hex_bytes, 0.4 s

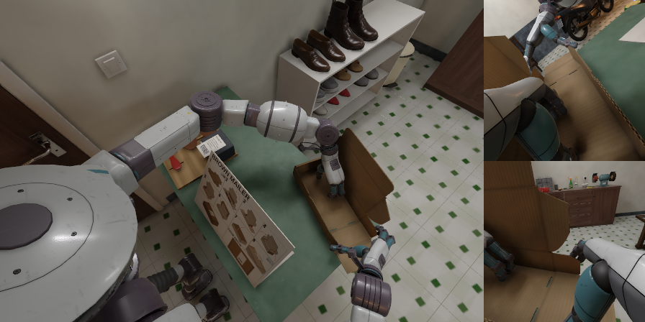R 346 886 177, -19 82 55, 94 0 33, 119, tips 21 -33 140, 30 150 138, 6 152 139. L 288 912 404, 1 100 0, -42 0 91, 68, tips 22 -14 153, 30 -102 155, 6 -102 154. Base. Camera 1735, -6 86 51, 100 7 0

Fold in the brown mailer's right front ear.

8598058578008008000008008008008008008008008008008008008008008008006C98008008008008008008087F1809800800800
